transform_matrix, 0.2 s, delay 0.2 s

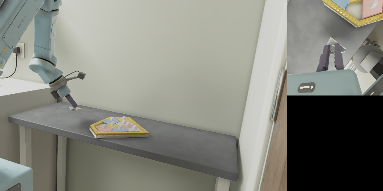R 486 -11 83, 39 -43 -81, -75 -67 0, 14. Camera -265 -555 329, 93 31 -20, 34 -94 9
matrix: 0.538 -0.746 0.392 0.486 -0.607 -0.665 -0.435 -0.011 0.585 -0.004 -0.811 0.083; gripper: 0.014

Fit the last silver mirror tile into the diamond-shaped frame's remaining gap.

matrix: 0.334 -0.911 0.242 0.487 -0.737 -0.413 -0.535 -0.054 0.587 0.000 -0.810 0.083; gripper: 0.000
